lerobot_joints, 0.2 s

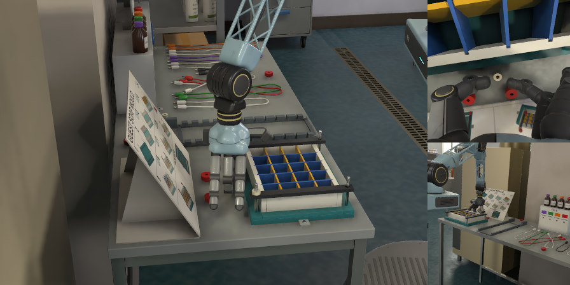R joints -21 58 17 91 -22 33 -43, 672 406 906, 0 6 -100, -1 100 6, 30, tips 0 -28 158, 30 125 157, 0 25 160, -30 125 157. Torso joints 663. Base. Camera 571 1829 1736, 9 -89 -44, -100 -9 -2
{"j1.pos": -20.6, "j2.pos": 57.7, "j3.pos": 17.3, "j4.pos": 90.8, "j5.pos": -21.7, "j6.pos": 33.0, "j7.pos": -42.5, "grip.pos": 20, "thumb_x.pos": 0.0, "thumb_y.pos": -27.7, "thumb_z.pos": 158.0, "index_x.pos": 30.3, "index_y.pos": 124.8, "index_z.pos": 156.7, "middle_x.pos": 0.0, "middle_y.pos": 25.4, "middle_z.pos": 159.9, "ring_x.pos": -30.3, "ring_y.pos": 124.8, "ring_z.pos": 156.8, "t1.pos": 663.4, "forward.pos": 0.0, "left.pos": 0.0, "turn_left.pos": 0.0}

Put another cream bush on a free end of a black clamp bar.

{"j1.pos": -20.5, "j2.pos": 57.6, "j3.pos": 17.2, "j4.pos": 91.0, "j5.pos": -21.7, "j6.pos": 32.6, "j7.pos": -42.5, "grip.pos": 20, "thumb_x.pos": 0.0, "thumb_y.pos": -27.2, "thumb_z.pos": 158.2, "index_x.pos": 30.3, "index_y.pos": 123.8, "index_z.pos": 157.6, "middle_x.pos": 0.0, "middle_y.pos": 25.4, "middle_z.pos": 159.7, "ring_x.pos": -30.3, "ring_y.pos": 125.0, "ring_z.pos": 157.2, "t1.pos": 663.5, "forward.pos": 0.0, "left.pos": 0.0, "turn_left.pos": 0.0}
